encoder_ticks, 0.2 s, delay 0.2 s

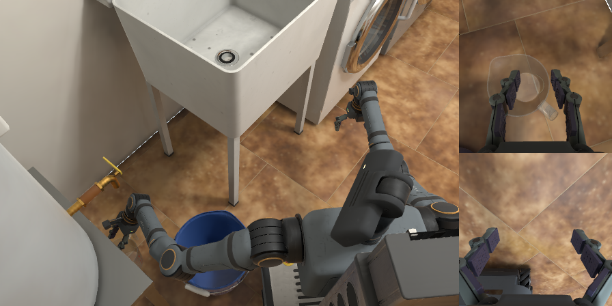R joints 50 0 51 0 -101 0, 640 -216 293, 0 0 -100, 0 -100 0, 106. L joints -2 54 59 19 -76 -75, 288 741 187, -28 56 -78, 88 47 2, 49. Torso joints 139. Camera -239 305 1574, 53 -1 -85, -8 -100 -3
2616,2048,2624,2048,904,2048,106,2025,2665,2722,2262,1188,1192,49,139

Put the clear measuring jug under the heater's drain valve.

2616,2048,2624,2048,904,2048,106,2060,2657,2701,2290,1115,1280,49,139
